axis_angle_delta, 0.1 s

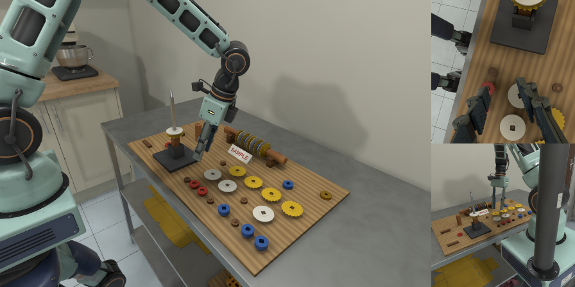R 448 -39 129, -15 27 -95, 87 49 0, 45. Base. Camera 92 -548 510, 54 68 -50, 79 -62 1

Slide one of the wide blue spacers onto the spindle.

position: -0.8 -5.3 -1.1; rotation: -0.19 0.06 -0.98 2.5; gripper: 4.1
base: 0.0 0.0 0.0
